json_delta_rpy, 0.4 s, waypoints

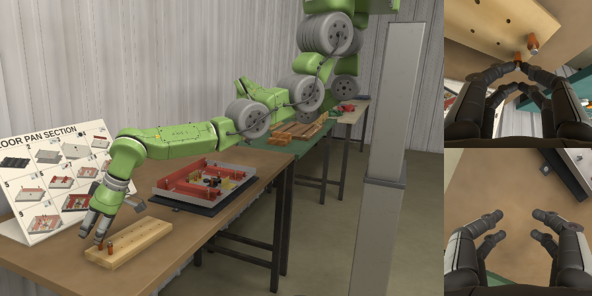R 494 -195 969, 0 0 -100, 73 69 -1, 43, tips 19 -30 147, 18 30 147, -18 29 146, -18 -29 146. L 503 665 914, 38 19 -91, -46 89 0, 5, tips 18 10 146, 18 -12 146, -18 -6 146, -18 7 146. Base. Camera -124 1178 1352, 45 -85 -27, -88 -47 2

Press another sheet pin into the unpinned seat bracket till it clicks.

{"right": {"position": {"x": 0.1, "y": 0.2, "z": 0.0}, "thumb": {"thumb_x": 0.0, "thumb_y": 0.1, "thumb_z": 0.0}, "index": {"index_x": 0.0, "index_y": 0.5, "index_z": -0.1}, "middle": {"middle_x": 0.0, "middle_y": -0.2, "middle_z": -0.1}, "ring": {"ring_x": 0.0, "ring_y": 0.2, "ring_z": -0.1}}, "left": {"position": {"x": -0.4, "y": 0.6, "z": 14.8}, "grip": 0.00, "thumb": {"thumb_x": 0.1, "thumb_y": -2.6, "thumb_z": -1.0}, "index": {"index_x": 0.0, "index_y": 3.7, "index_z": -0.8}, "middle": {"middle_x": 0.0, "middle_y": 4.0, "middle_z": -1.7}, "ring": {"ring_x": 0.0, "ring_y": -3.3, "ring_z": -1.9}}, "base": {"forward": 0.0, "left": 0.1, "turn_left": 0.0}}
